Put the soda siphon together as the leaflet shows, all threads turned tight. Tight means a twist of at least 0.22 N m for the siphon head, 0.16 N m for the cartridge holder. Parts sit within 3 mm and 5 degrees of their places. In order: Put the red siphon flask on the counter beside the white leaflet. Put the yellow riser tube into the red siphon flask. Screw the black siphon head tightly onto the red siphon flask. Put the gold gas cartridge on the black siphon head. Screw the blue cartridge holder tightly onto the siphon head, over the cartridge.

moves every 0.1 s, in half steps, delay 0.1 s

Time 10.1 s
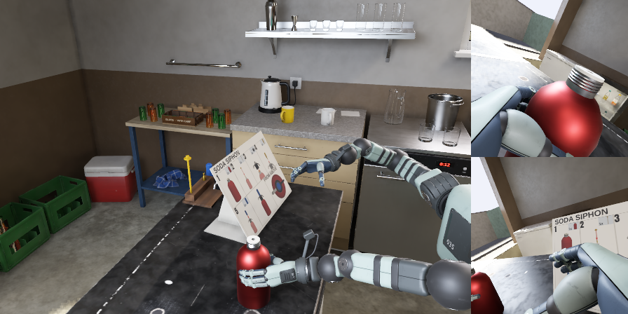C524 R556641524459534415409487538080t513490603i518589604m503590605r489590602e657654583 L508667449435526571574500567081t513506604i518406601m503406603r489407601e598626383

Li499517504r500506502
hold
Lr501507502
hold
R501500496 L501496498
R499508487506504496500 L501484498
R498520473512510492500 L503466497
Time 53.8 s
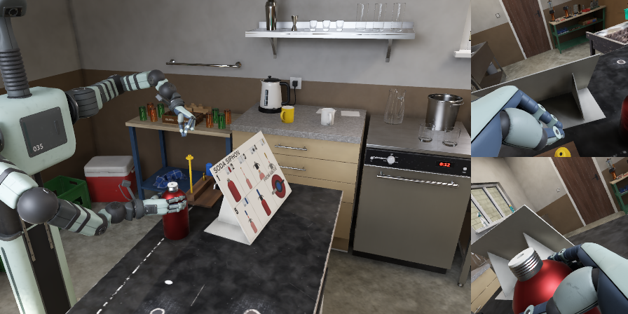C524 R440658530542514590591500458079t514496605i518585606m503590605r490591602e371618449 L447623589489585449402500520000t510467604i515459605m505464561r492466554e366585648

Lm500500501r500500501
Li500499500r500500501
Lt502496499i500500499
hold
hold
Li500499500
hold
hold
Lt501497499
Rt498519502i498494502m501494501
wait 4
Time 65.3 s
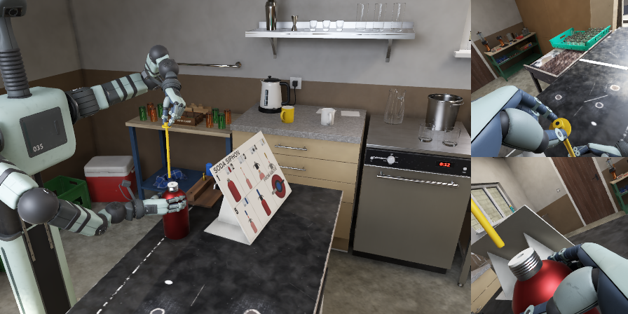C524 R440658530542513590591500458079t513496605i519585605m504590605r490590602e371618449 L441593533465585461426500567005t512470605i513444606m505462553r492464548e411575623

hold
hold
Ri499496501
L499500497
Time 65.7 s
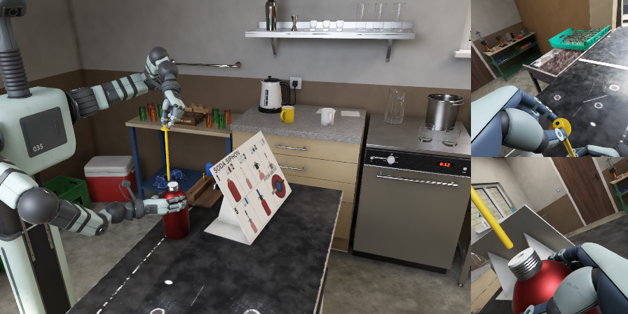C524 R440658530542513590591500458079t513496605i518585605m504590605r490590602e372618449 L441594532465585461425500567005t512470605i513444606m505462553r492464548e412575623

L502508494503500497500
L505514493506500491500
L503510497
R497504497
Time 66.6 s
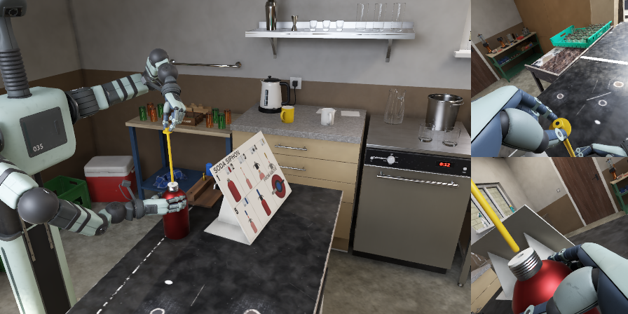C524 R440658530542513590591500458079t513496605i518585606m504590605r490590602e372618449 L442597532468587463425501567005t512470605i513444606m505462553r492464548e412576623

L496512499
L498512499
L499512497
hold
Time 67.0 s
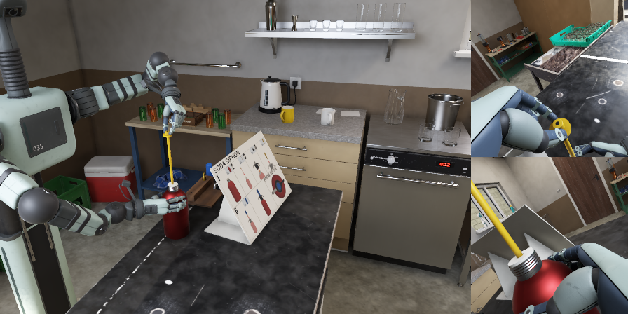C524 R440658530542513590591500458079t513496605i518585606m504590605r490590602e372618449 L442600532468587463425501567005t512470605i513444606m505462553r492464548e411577624

hold
hold
L496522499
L496548499
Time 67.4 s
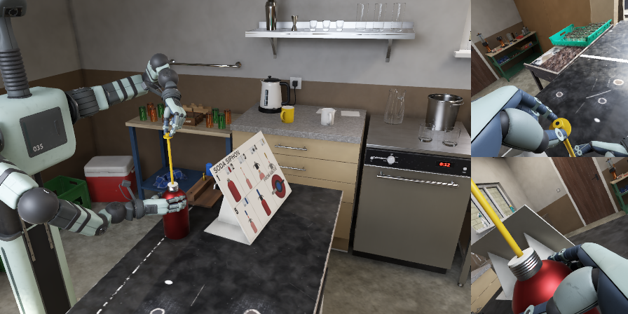C524 R440658530542513590591500458079t513496605i518585606m504590605r490590602e372618449 L442601532469587463425502567005t512470605i513444606m505462553r492464548e411577624

L498566499
L498572499
L499576497
L497578497
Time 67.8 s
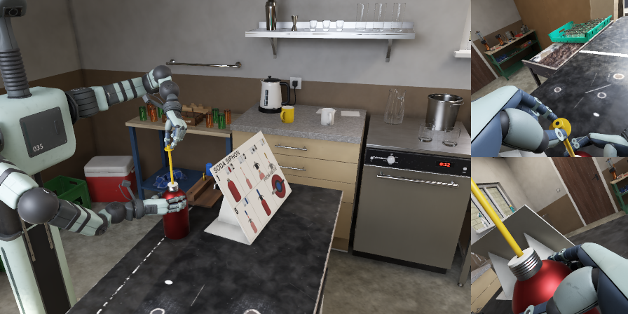C524 R440658530542513590591500458079t513496605i518585606m504590605r490590603e372618449 L442615532468587463425501567005t512470605i513444606m505462553r492464548e409582627

L497576497
L496574499e499530502
L498572499
L498566499
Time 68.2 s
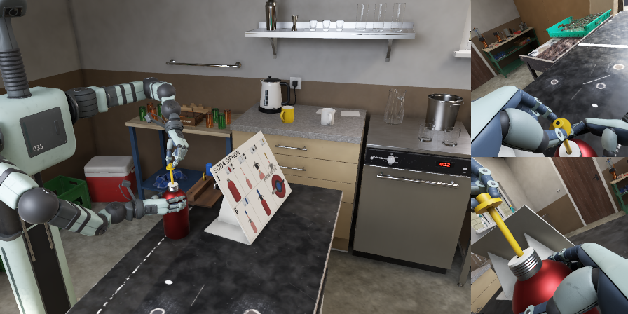C524 R440658530542513590591500458079t513496605i518585605m504590605r490590602e371618449 L442632532468587463425501567005t513470605i513444606m505462553r492464548e408588627

L499548497
L499532497
L497524497
L497518497
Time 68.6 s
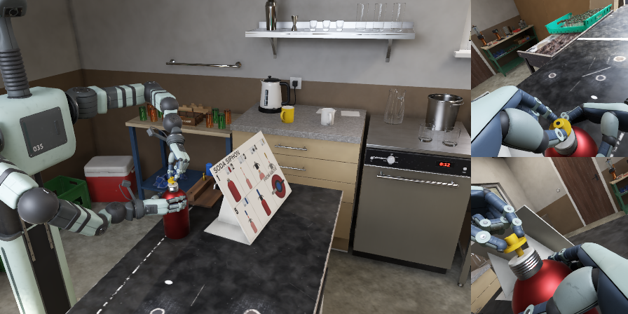C524 R440658530542513590591500458079t514496605i518586605m504590605r490590602e371618449 L442642532469588463425501566005t512470605i513444606m505462553r492464548e408590627

L497510497t501490497i501510497
Lt501488496i501512496r500500499
Lt502486495i502513496
Lt502484494i503515495
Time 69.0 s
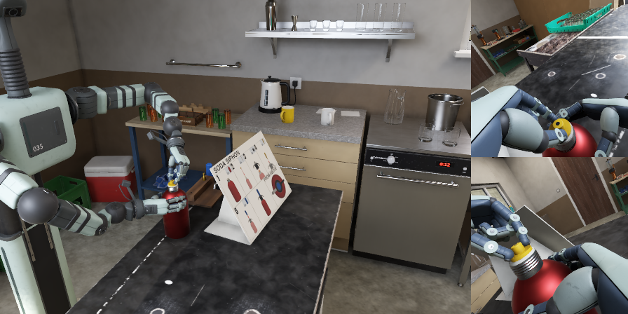C524 R440658530542513590591500458079t514496605i518586605m504590605r490590603e371618449 L442644532469588463425501567005t512471605i512445606m505462553r492464547e408590627

Li502512497
Lt501489496i501509498m500501503
Lt500506501i501495501m499502518r500500501
Lt500523502i503479501m498487542r500501504
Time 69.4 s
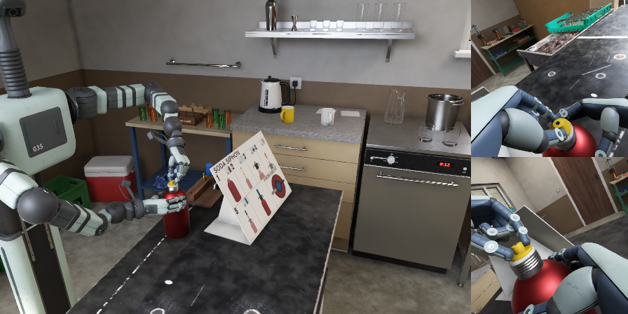C524 R440658530542513590591500458079t514496605i518586605m504590605r490590603e371618449 L442644532469588463425501566004t513470605i513444606m505463555r492464547e408590627

L496502499t499533501i504472500m499459548
Lt499531499i505478499m499446532r500501505
Lt500522496i505486497m502459510r500501505
Rt494518501 Li503492498m502478500r500501504
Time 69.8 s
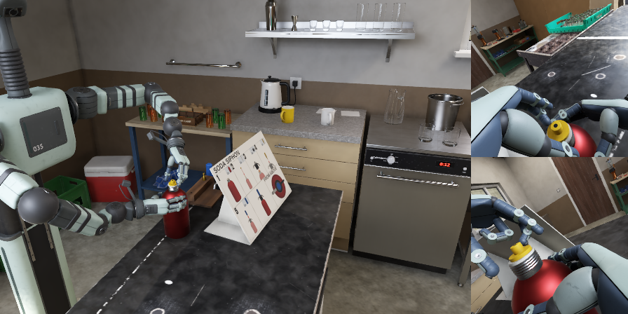C524 R440658530542513590591500458079t514496605i518586605m504590605r490590603e372618449 L442644532469588463425501567070t512502606i518417606m504423606r492466552e408590627

L499498497m501493499
Lr500500501
hold
Lt500501500
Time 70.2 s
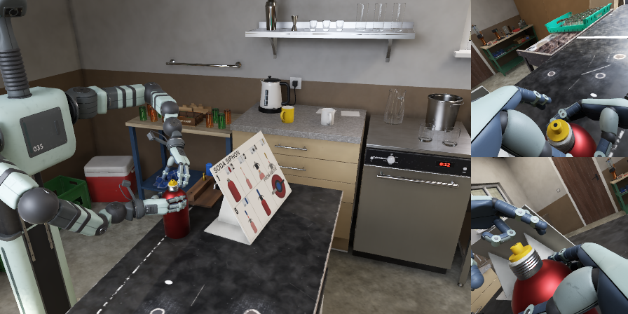C524 R440658530542513590591500458079t514496605i518586605m504590605r490590603e372618449 L442644532469588463425501567081t513510603i520411605m505410605r492466555e408590627

hold
hold
R499506497t494522501i498494502m500493501r501493502 L498476499t500493501i500502500m500502500
R501506498t495533499i498488502m500490501r501491502 L500458504t500490501i500505501m500506500
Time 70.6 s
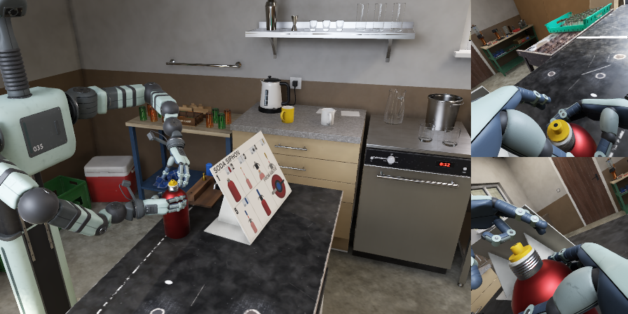C524 R440658530542513590591500458079t514496605i518586605m504590605r490590603e372618449 L442643532469588463425501566081t513509604i520412605m505411605r492466555e408590627

Rt495534499 L512460530503498499500t500489501i500508501m500509501
R499504497t495535498 L525474561506496496500t500494500i500508499m500511500
Rt496536498r501493501 L536488583509492493500t500495500i500505498m500505500
L538500590509490493500m500504500
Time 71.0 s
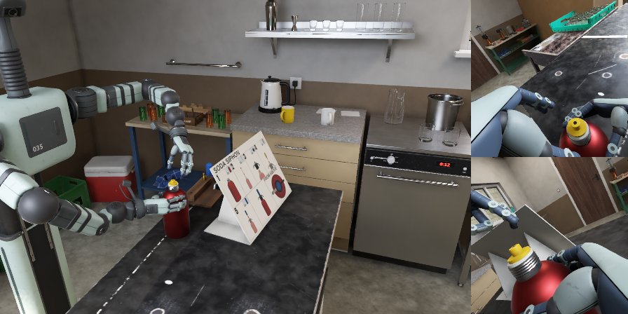C524 R440658531541513590591500458077t513496605i518584606m504588605r490589603e372618449 L447637543473590465423501564063t513498604i519425606m505422605r492466555e403587632

L539504593512488492500i501498499m500504500
L539504593514488491500t500498500i501501500m500501500
L540506591515486489500t500499500m500502500
L538512588514486491500
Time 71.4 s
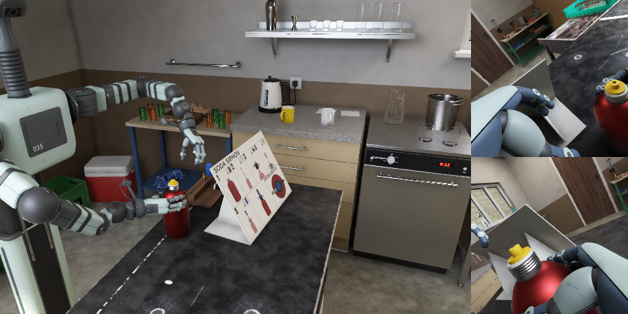C524 R440658531541513590591500458077t513496605i518584606m504588605r490589603e372618449 L457638564482594472418501557059t513496604i520425605m505424605r492466555e395585638

L538520588516484491500
L537530586516484491500
L536542583519484490500
L534552578518486492500
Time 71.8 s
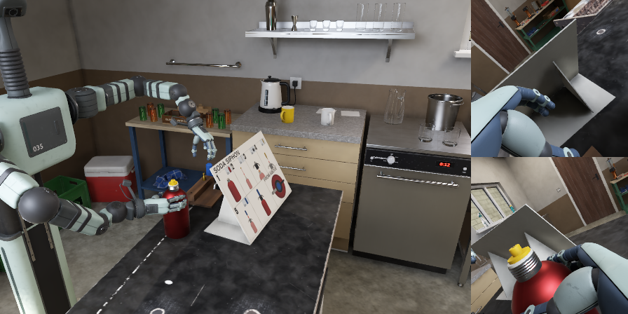C524 R440658531541513590591500458077t513496604i518584606m504588605r490589603e372618449 L466645583491598482412500547058t513496604i520426605m505425605r492466555e392585640

L532558573516486491500
L532560571516486493500
L532562573516488493500
L531564570516488493500
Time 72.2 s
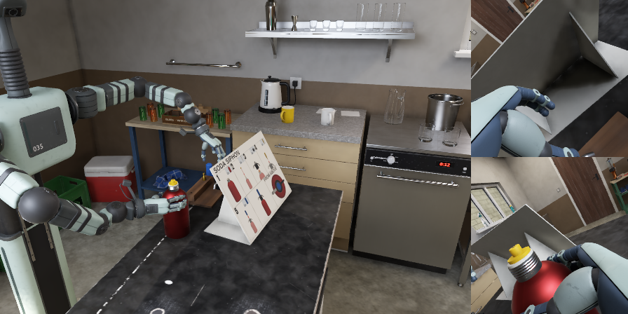C524 R440658531541513590591500458077t513496604i518584606m504588605r490589603e372618449 L473658600497600493407500538058t513496604i520426605m505425605r492466555e393587639

L527560562512490496500
L524558554508492497500
L516550536505496498500
Rt498536499 L506538522
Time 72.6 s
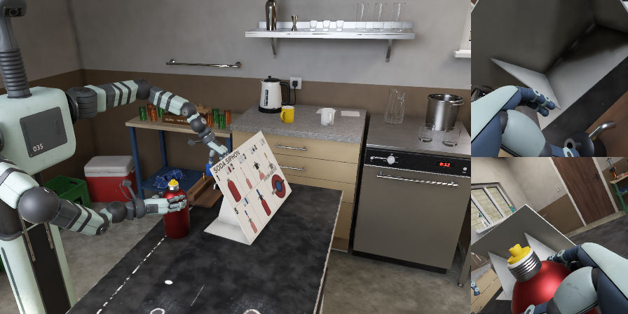C524 R440658531541513590591500458077t513496604i518584606m504588605r490589603e372618449 L479671612499600500405500533058t513496604i520426605m505425605r492466555e396589637

L503518510
hold
hold
L497498497
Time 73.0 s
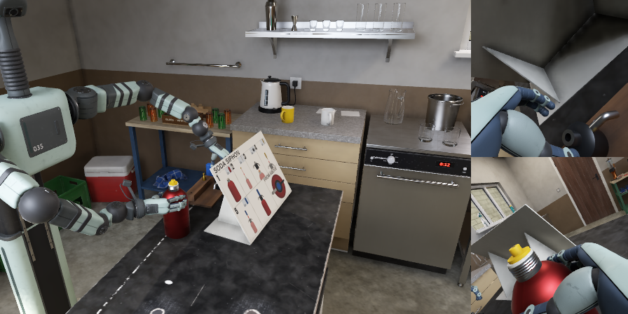C524 R440658531542513590591500458077t513496605i518583606m504588605r490589603e372618449 L479673613500600500405500533058t513496604i520426605m505425605r492466555e397590636

L496502499
L491516505
L487532510
L490544509
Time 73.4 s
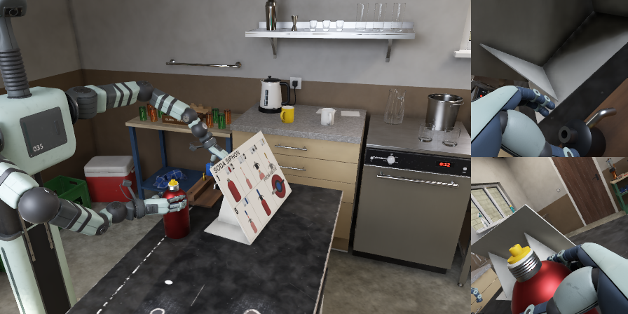C524 R440658531542513590591500458077t513496605i518583606m504588605r490589603e372618449 L478677615500600500405500533058t513496604i520426605m505425605r492466555e397591636

L495546502
L496538499
L499526497
L499512497
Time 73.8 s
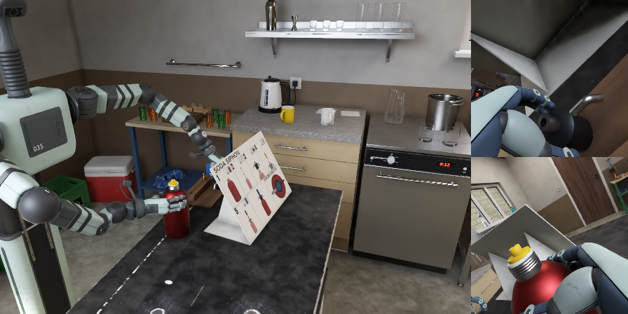C524 R440658531542513590591500458077t514496605i518583606m504588605r490589603e372618449 L478686615500600500405500533058t513496604i520426605m505425605r492466555e400593634

hold
hold
hold
Lt500496500i500504500m500503500
Rt498537499i498491502r500492502 Lt500495500i500506500m500505500
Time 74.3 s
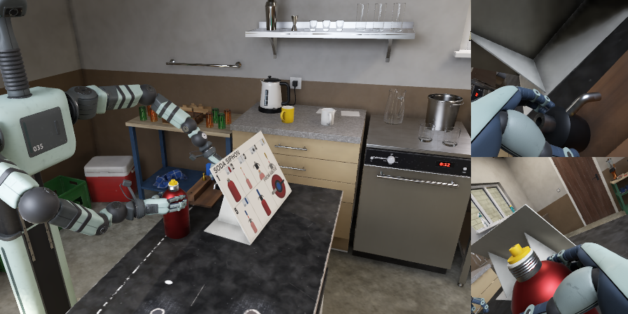C524 R440658531542513590591500458077t514496605i518583606m504588605r490589603e372618449 L478686615500600500405500533057t513495604i520427605m505426605r492466555e401594634

Lt500495500m500505500
Lt500495500i500505500m500505500
Lt500495500i500505500m500505500
L498498499t500501500i499500500m500505500
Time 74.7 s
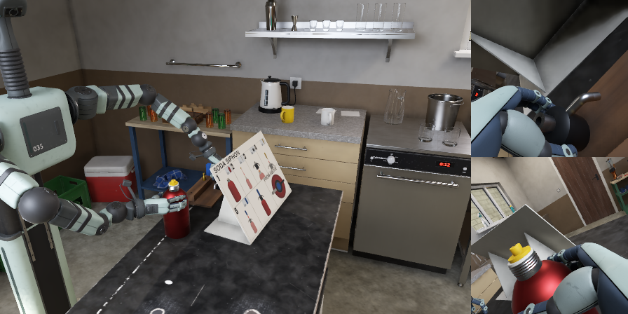C524 R440658531542513590591500458077t514497605i518584606m504589605r490590603e372618449 L478686615500600500405500533047t513491604i520432605m505432605r492466555e400594634

Lt500499500i499500500m501500500
Lt500491499i499504500m500503499r500500499
Lt501481498i499509499m500506498r500500497
Lt501477496i499512498m500510497
hold
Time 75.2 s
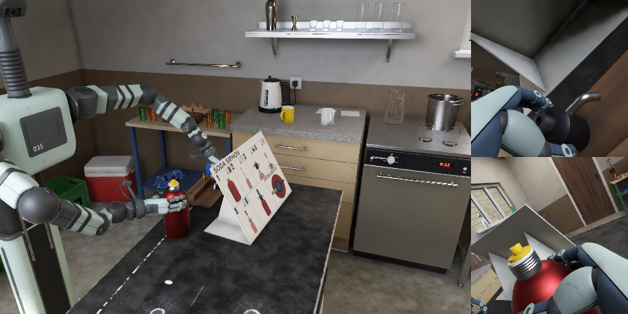C524 R440658531542513590591499458077t514497605i518584606m504589605r490590603e372618449 L478686615500600500405500533044t513489604i520433605m505433605r492466553e400594634

Lt502477496i499512499m500511498r500500498
Lr500500498
Li499512498r500500498
hold
L498488499r500500498
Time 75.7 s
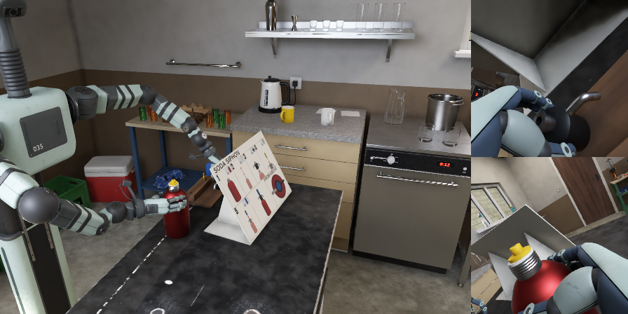C524 R440658530542513590591499458077t514497605i518584606m504589605r490590603e372618449 L478686615500600500405500533043t513489605i520433605m505434605r492466550e400594634

L498470499
L498446499
L499426497r500499498
L498414493501494498500
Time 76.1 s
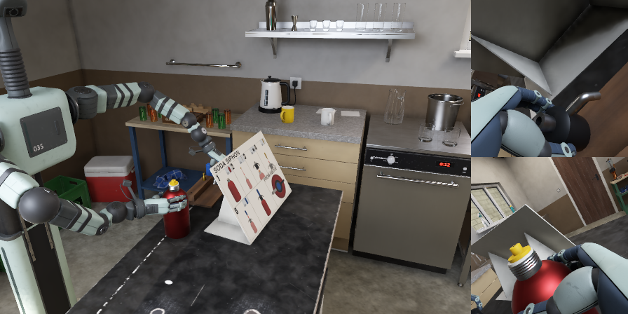C524 R440658531542513590591499458077t514497605i518584606m504589605r490590603e372618449 L478676615500600500405500533043t513489605i520433605m505434605r492466548e397590637

Rt496536498r501491502 L492410486500486500500
L483418466499472502500
L474432440499452502500r500499500
L467444425502438501500
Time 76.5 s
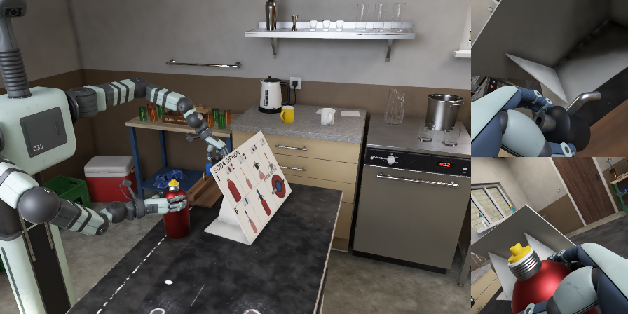C524 R440658531542513590591499458077t514497605i518584606m504589605r490590603e372618449 L475659608499600499401499511043t513489605i520433605m505434605r492465547e391587640

L468454423502434501500
L473464431502440501500
L483476455500460500500
L491486475500476500500
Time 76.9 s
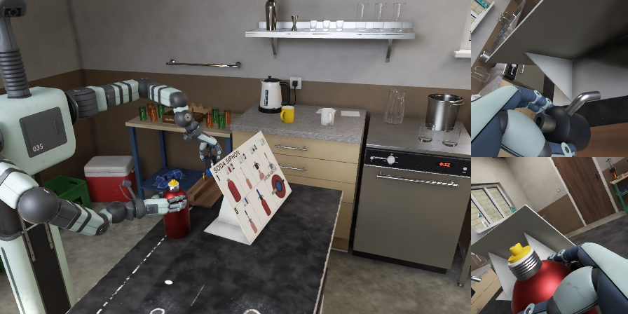C524 R440658530541513590591500458077t514497605i518584606m504589605r490590603e372618449 L469651594500600500404500471043t513489605i520433605m505434605r492464547e401586633

L491492486500484500500
L491492486502486501500
L492492482502486501500
L492492477499484502500
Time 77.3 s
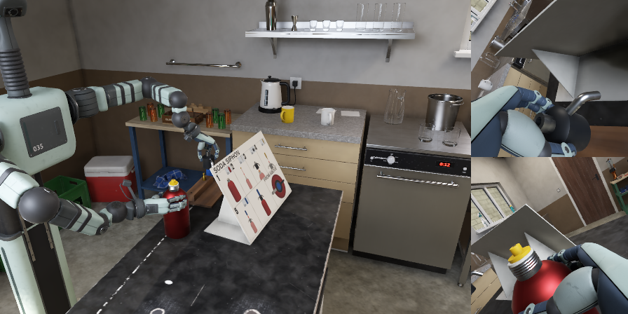C524 R440658531542513590591499458077t514497605i518584606m504589605r490590603e372618449 L468650592500600500408500460043t513489605i520433605m505434605r492464547e407585629

L491494475499486502500e529474470
L491492484500486500500e527452470
L494488489500484500500e523446468
L489488483500480500500e528442455
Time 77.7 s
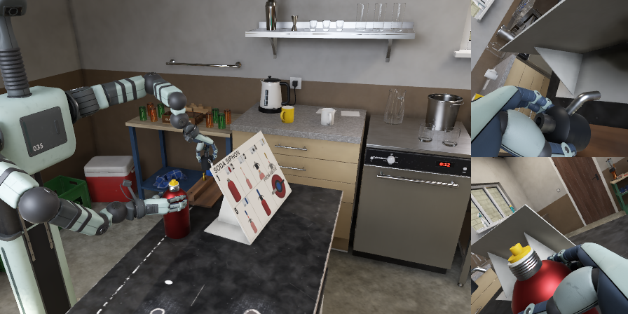C524 R440658531542513590591500458077t514497605i518584606m504589605r490590603e372618449 L466648588500600500413500450043t513489605i520433605m505434605r492464547e412577623

L483482466502466501500e543416418
L479474455502452501500e548404383
L476468447502440501500e539408363
L472466440502432501500e527424356
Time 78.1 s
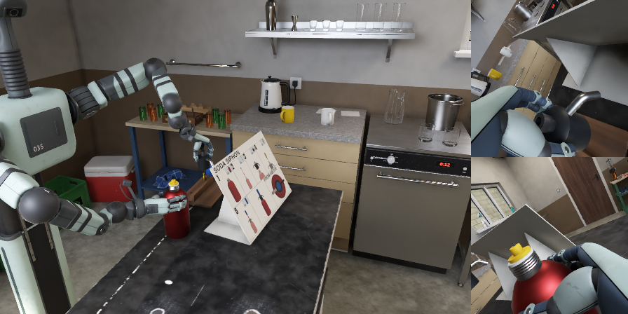C524 R440658530542513590591500458077t514497605i518584606m504589605r490590603e372618449 L462644579499600500434500425043t513489605i520433605m505434605r492464547e420558601

L470464434502426501500e513440352
L468464429500424500500e497450355
L468462427500424500500e485462363
L466460427502424501500e475474372
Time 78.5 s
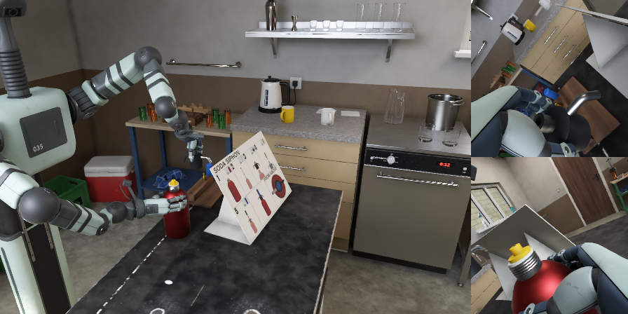C524 R440658530542513590591500458077t514497605i518584606m504589605r490590603e372618450 L456636565500600500483500401043t513489605i520433605m505434605r492464547e420547571

L464462422502424501500e470488379
L465466420500428500500e470500390
L465472420500432500500e472512401
L465484424499442502500e475520417
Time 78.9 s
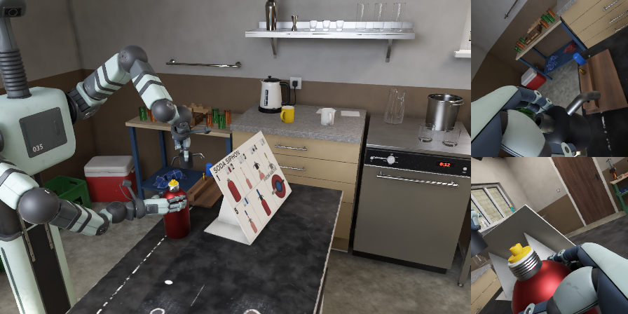C524 R440658530542513590591500458077t514497605i518584606m504589605r490590603e372618450 L449629548500600500536500407043t513489605i520433605m505434605r492464547e413545548

L468494429499450502500e475524428
L471498437500458500500e479520444
L474504447500468500500e485518462
L477510459499482502500e492514476
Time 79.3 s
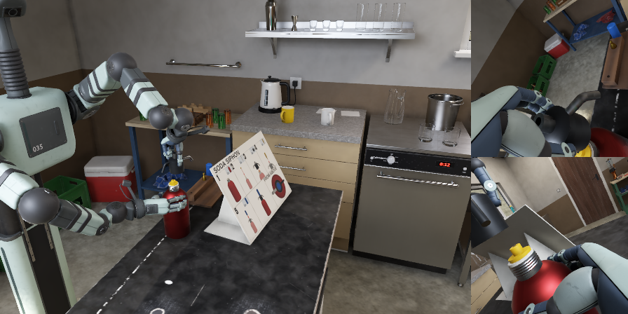C524 R440658530542513590591500458077t514497605i518584606m504589605r490590603e372618450 L443628534500600500563500423043t513489605i520433605m505434605r492464547e408549536

Ri498491502r501490502 L484510474499492502500e495510485
L492506488
hold
hold
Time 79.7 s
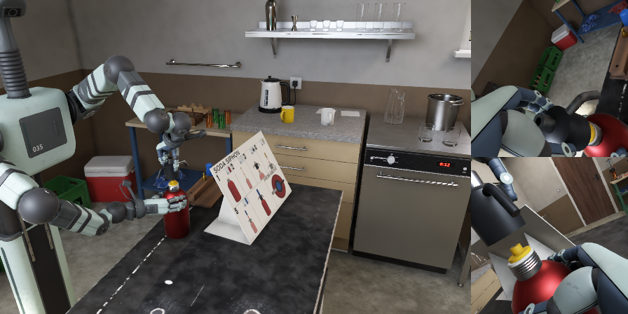C524 R440658530542513590591499458077t514497605i518584606m504589605r490590603e372618450 L442630530499600500566500425043t513489605i520433605m505434605r492464547e408550534

hold
hold
L499500502
hold
hold
L497500501
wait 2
L498506506
L497514507
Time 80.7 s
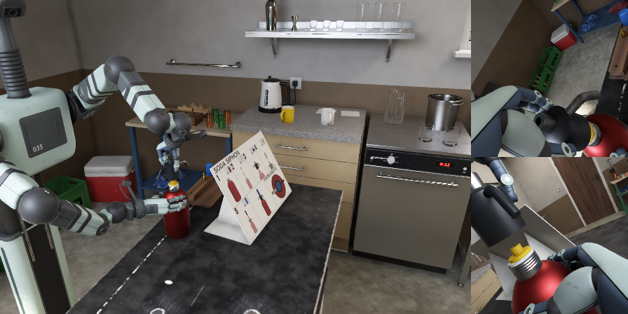C524 R440658530542513590591499458077t514497605i518584606m504589605r490590603e372618450 L442630530499600500566500425043t513489605i520433605m505434605r492464547e408550535

L497518507
L497520503t503477496e507504505
L497520501
L497518501
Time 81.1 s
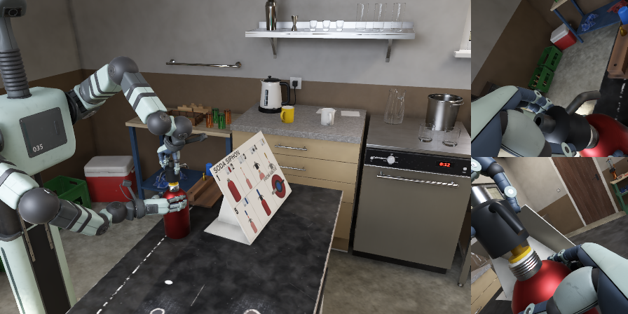C524 R440658530542513590591500458077t514497605i518584606m504589605r490590603e372618450 L442635531499600500566500425043t514489605i520433605m505434605r492464547e410551537

L497514501501490498500
L498510499501482498500
L500510500500478500500
L497510501500476500500
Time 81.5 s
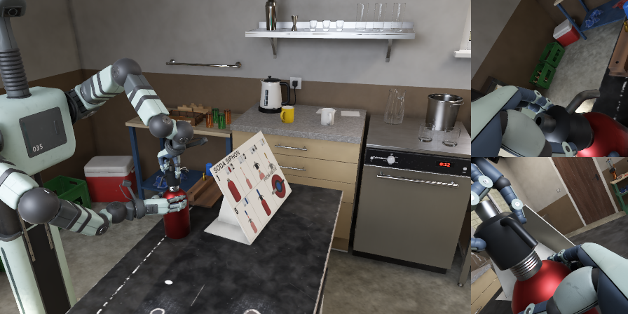C524 R440658530542513590591499458077t514497605i518584606m504589605r490590603e372618450 L442638531500600500572500431043t514489605i520433605m505434605r492464547e413554539

L497508501500476500500e512510513
L497508501500476500500
L497508501500478500500t500477495m500509498
L497508501500478500500
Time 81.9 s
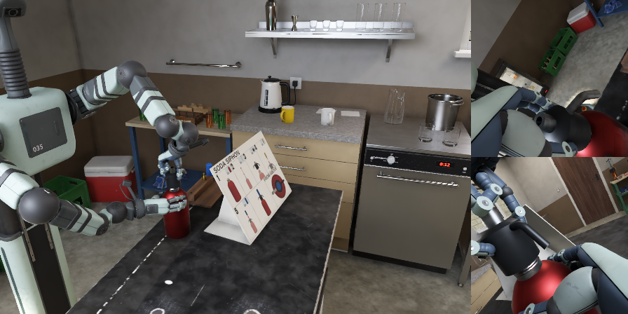C524 R440658530542513590591499458077t514497605i518584606m504589605r490590602e372618450 L442640531500600500584500445043t514489605i520433605m505434605r492464547e416556542

L498506499500486500500
hold
hold
L497500501498544499500
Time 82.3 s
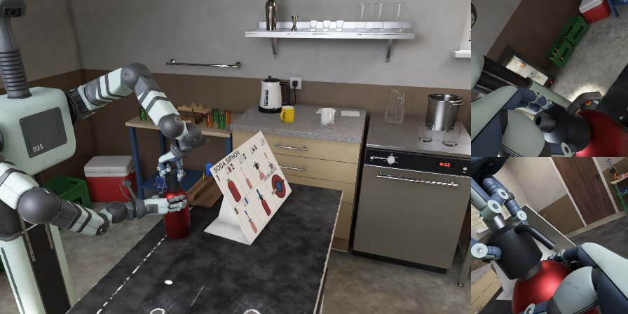C524 R440658531541513590591499458077t513497605i518584606m504589605r490590602e372618450 L442641532500600500588500452043t513489604i520433605m505434605r492464547e418557544

L499502502498586499500
L498500499500602500500
L498500499500606500500
Ri498492502r501489502 L501502503500604500500
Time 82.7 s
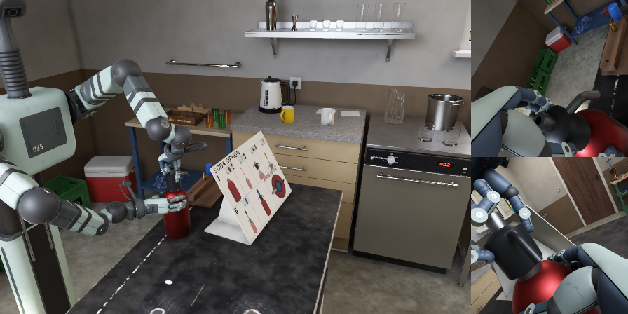C524 R440658530542513590591499458077t513497605i518584606m504589605r490590602e372618450 L442641531499600500546500411043t514489604i520433605m505434605r492464547e408550535

L500502504498602499500
L501502503498604499500
L501502503498604499500e468458509
L502502501500602500500
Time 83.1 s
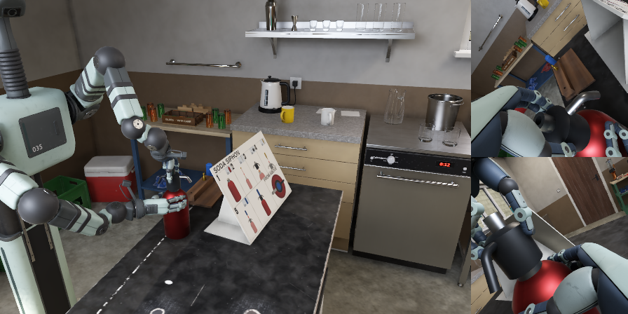C524 R440658530542513590591499458077t513497605i518585606m504589605r490590602e372618450 L442641532500600500471500404043t513489604i520433605m505434605r492464547e399540534

L502502501500604500500e482464525
L502502501498602499500
L502502501497602501500
L500502500499602502500
